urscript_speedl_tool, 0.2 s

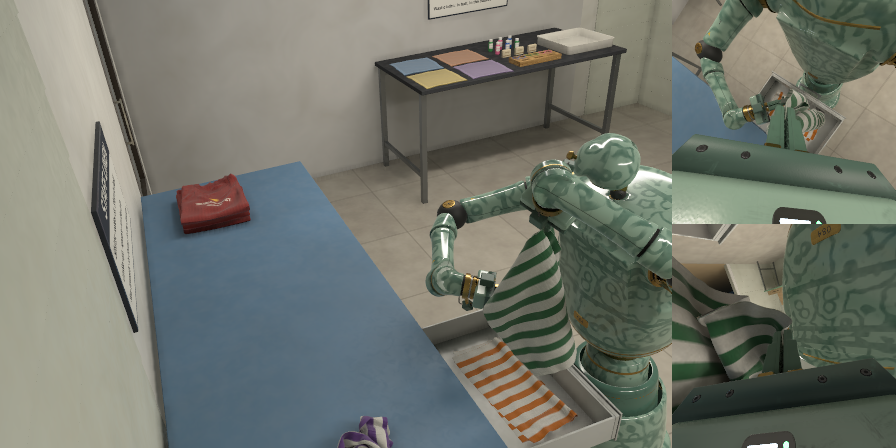R 397 999 1219, 95 12 -29, 30 -2 96, 2. L 404 716 1120, 19 80 57, 65 33 -68, 3. Base. Camera 1986, -5 51 86, 100 9 0

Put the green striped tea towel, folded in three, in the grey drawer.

speedl(in_tool([-0.097, 0.036, -0.079, 0.47, 0.26, 0.09]), a=5) # right
rq_move(245) # right
speedl(in_tool([-0.018, 0.025, -0.031, 0.01, -0.05, -0.66]), a=5) # left
rq_move(250) # left
set_base([0.000, 0.000, 0.00])
